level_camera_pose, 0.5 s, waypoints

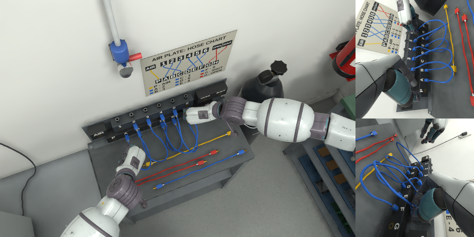R 85 1144 530, -18 81 56, -97 -6 -24, 0, tips 18 47 153, 25 75 155, 8 56 79. L -177 1104 314, -49 81 31, -49 4 -87, 7, tips 22 -39 153, 23 -77 155, 8 -55 93. Base. Camera 2059, 2 92 40, 100 -2 0
R521786383482581556403494476000t500500500i500500500m500500500 L456776328451581531451504413007t500500500i500500500m500500500 B500500500

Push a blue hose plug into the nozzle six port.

R520786387482581557403494477000t510536483i506462482 L456776329451581531451504413007
